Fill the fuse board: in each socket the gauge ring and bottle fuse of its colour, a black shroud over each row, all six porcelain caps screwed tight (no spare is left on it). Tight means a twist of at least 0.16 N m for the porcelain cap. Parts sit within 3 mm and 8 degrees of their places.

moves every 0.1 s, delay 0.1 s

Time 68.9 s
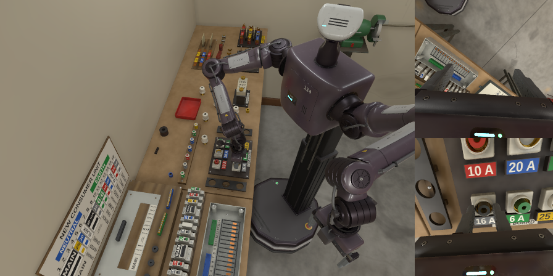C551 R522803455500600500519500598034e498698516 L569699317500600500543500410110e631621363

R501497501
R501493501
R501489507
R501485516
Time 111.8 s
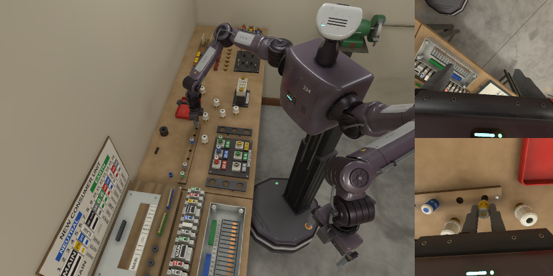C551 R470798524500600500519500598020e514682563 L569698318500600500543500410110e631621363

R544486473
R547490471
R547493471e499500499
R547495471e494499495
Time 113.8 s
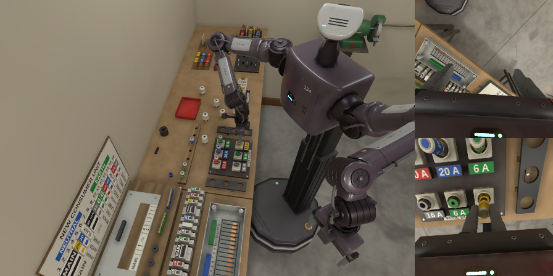C551 R529792489500600500519500598020e506687551 L569698317500600500543500410110e631621362

R500511502
R501509501
R500505500
hold
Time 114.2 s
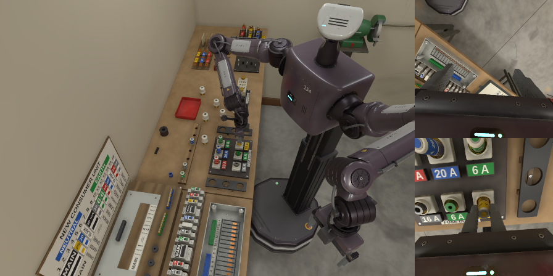C551 R528796489500600500519500598020e506689550 L569698317500600500543500410110e631621362

R501501501
hold
hold
R501501501500500500514
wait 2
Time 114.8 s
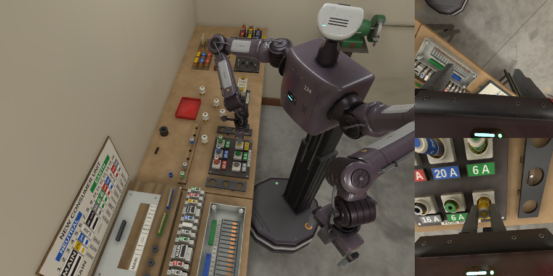C551 R528797489500600500519500598020e506689550 L569698317500600500543500410110e631621362

hold
hold
hold
R501497501
R501493501
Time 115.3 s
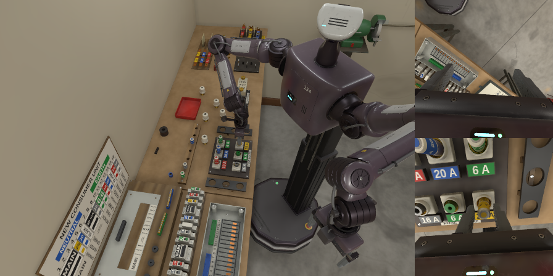C551 R528797489500600500519500598034e506689550 L569698317500600500543500410110e631621362

R499486501
R497479500
R487479495
R471487488e493490491
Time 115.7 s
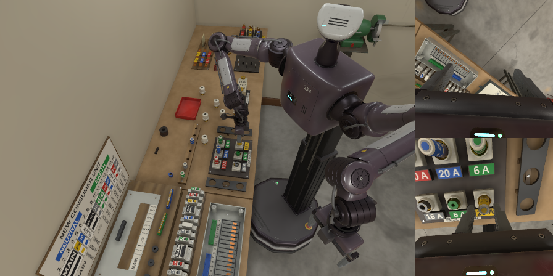C551 R528791489500600500519500598034e506687551 L569698317500600500543500410110e631621362

R459495483e489491486
R452500480e488493481
R451502480
R451503480
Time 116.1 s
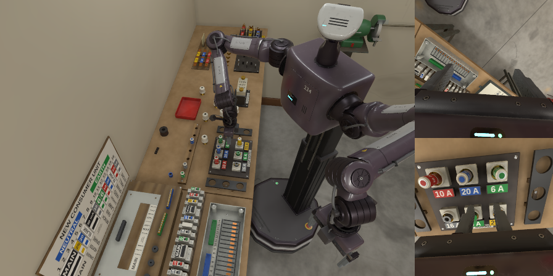C551 R511788481500600500519500598034e503683546 L569698317500600500543500410110e631621362

R451503480
R451503481
R451504481
R451505480e491502467
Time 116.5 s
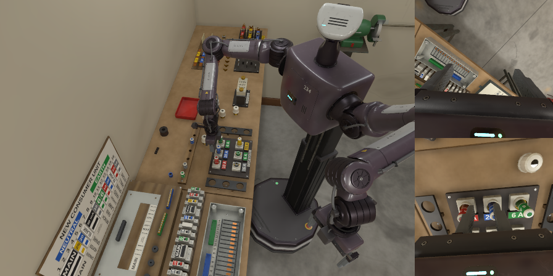C551 R489790472500600500519500598034e498683535 L569698317500600500543500409110e631621362

R451506480e492504463
R451506481e494506460
R456508483e496508458
R462510485
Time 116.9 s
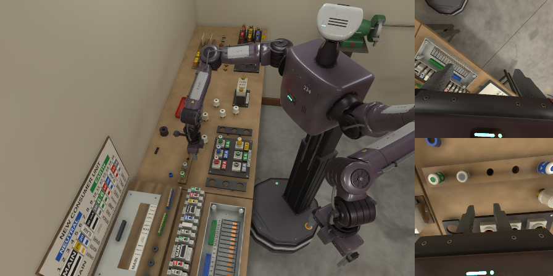C551 R465793461501600500519500598034e495686515 L569698317500600500543500410110e631621363

R474510490
R487507496
R496505501
hold
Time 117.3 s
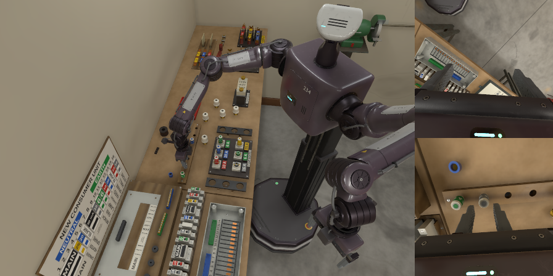C551 R455797456500600500519500598034e496689506 L569699317500600500543500409110e632621363

hold
hold
hold
R500503501
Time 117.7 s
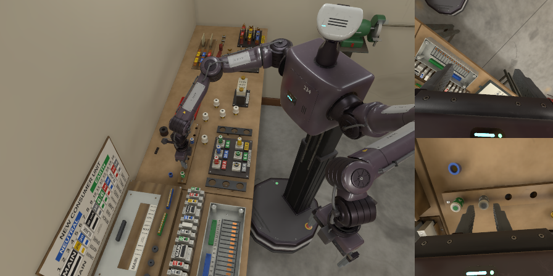C551 R455797456500600500519500598034e496689507 L569698317500600500543500410110e632621363

R499507502
R500512503
R501516502500500500478
R501513502
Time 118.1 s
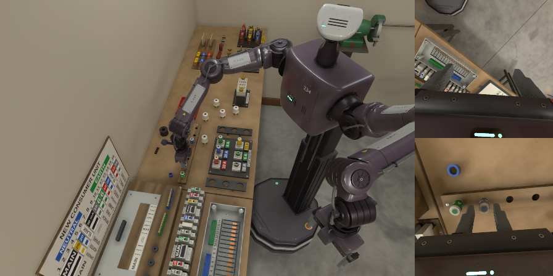C551 R455802457500600500519500598034e497693504 L569698317500600500543500410110e632621363

R501508502
hold
R501501501499500501490
R501501501500500500490
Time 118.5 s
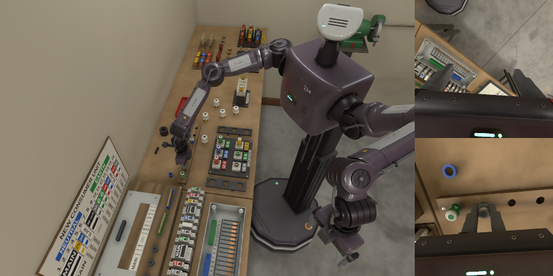C551 R455804457500600500519500598020e497694503 L570698317500600500543500409110e632621363

R501500501500500500490
R501496501
R501490502
R504475502
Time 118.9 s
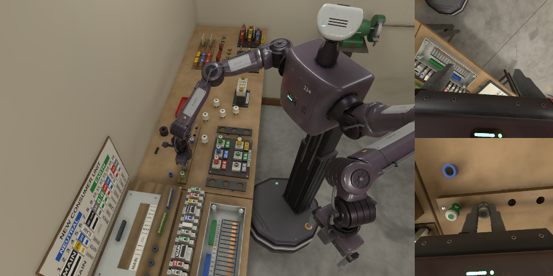C551 R455804456500600500519500598020e497693505 L569699317500600500543500409110e631621363

R511462501
R525459500
R539465500
R548475499e500484520
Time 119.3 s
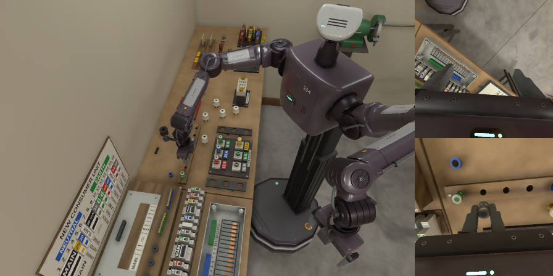C551 R462788456499600500519500598020e495683516 L569698317500600500543500410110e632621363

R553483498
R556490498
R557494497
R557498498
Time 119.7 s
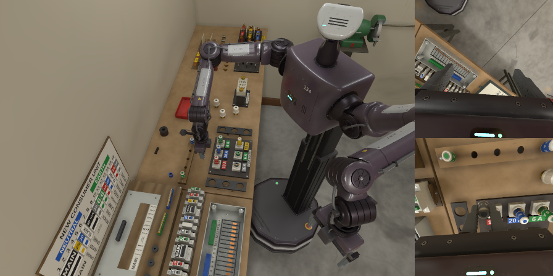C551 R482782456499600500519500598020e495680521 L569698317500600500543500410110e631621362

R557500498
R557504498
R554509498e499510486
R544516499e499511485
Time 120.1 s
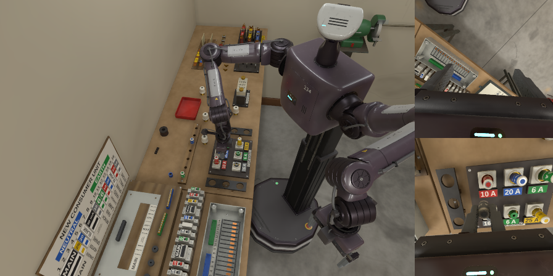C551 R507782455499600500519500598020e495684521 L569698317500600500543500410110e631621362

R533522500
R519519500
R507512501
R501506502
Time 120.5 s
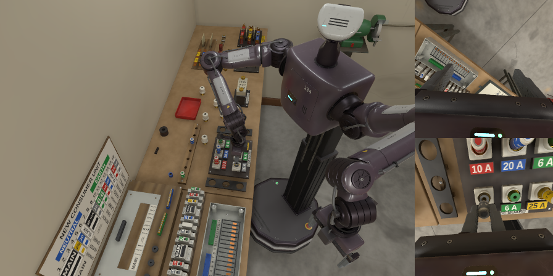C551 R522790454499600500519500598020e496689515 L569699317500600500543500410110e631621362

hold
hold
hold
R500501501
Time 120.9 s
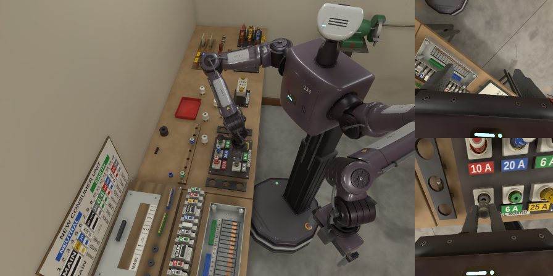C551 R522792455500600500519500598020e496690515 L569698317500600500543500409110e631621363

R499503502
R499507502
R499509502
R501508502
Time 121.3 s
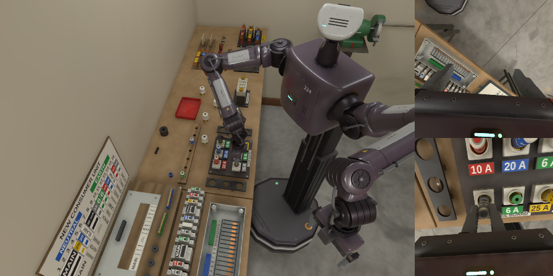C551 R522794455500600500519500598020e496691515 L569699317500600500543500410110e631621363

R501505501
hold
hold
hold
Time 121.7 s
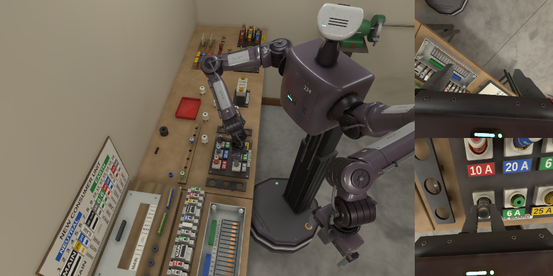C551 R522796455500600500519500598020e496693515 L569698317500600500543500410110e631621363

hold
R500499502
R500499503
hold
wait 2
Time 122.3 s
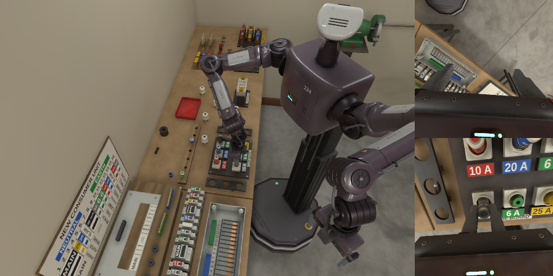C551 R521796455500600500519500598020e496692516 L569698317500600500543500410110e631621363

R500500501500500500514
hold
hold
hold
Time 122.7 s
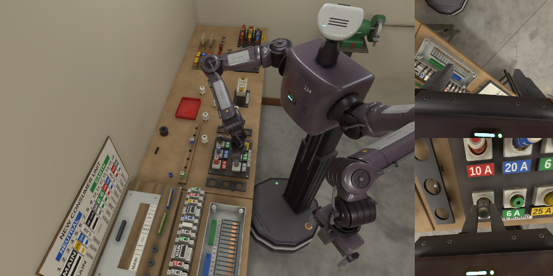C551 R521796455500600500519500598020e496692516 L569698317500600500543500410110e631621363

hold
hold
R501497501
R501493501
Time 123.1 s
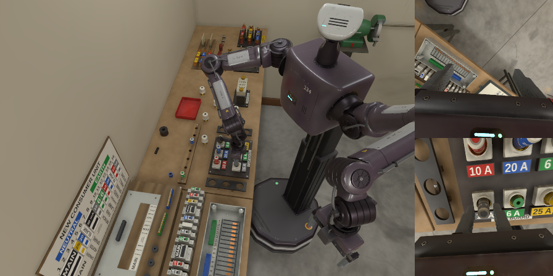C551 R521796455500600500519500598034e496692516 L569698317500600500543500410110e631621363

R499487501
R496480501
R484481500
R466488496
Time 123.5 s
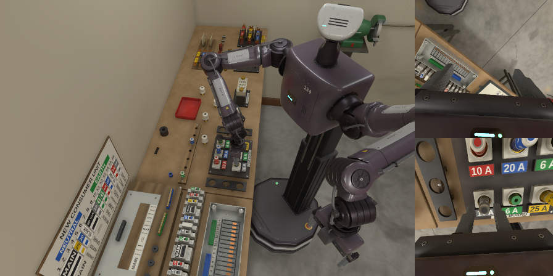C551 R521791455500600500519500598034e496690517 L569699317500600500543500410110e631621363

R454496494
R448501493e499494495
R446503493e499495492
R445504493e499498488
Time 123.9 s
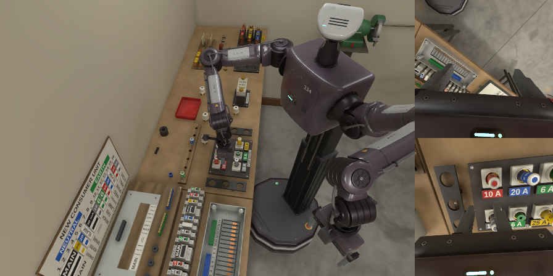C551 R499788451500600500519500598034e495685516 L569698317500600500543500409110e631621362

R446505493e499499482
R446505493
R446505493
R447508494
